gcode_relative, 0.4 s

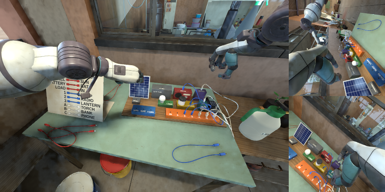R 709 -262 338, 1 -1 -100, 98 20 0, 22, tips 24 28 133, 25 87 135, 9 54 93. L 645 118 307, 73 -6 -68, -4 99 -13, 11, tips 21 -36 153, 23 -81 155, 8 -54 93. Base. Camera 230 12 584, 75 10 -66, 14 -99 0

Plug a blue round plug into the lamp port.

T1 G91 G1 X-36.5 Y13.3 Z-14.0 A0.0 B0.3 C15.5 S13.5
T1 M100 (thumb) -0.1 1.3 0.3
T1 M100 (index) -0.1 -3.4 0.1
T2 G91 G1 X0.0 Y0.0 Z0.0 A0.0 B0.0 C0.0 S11.4
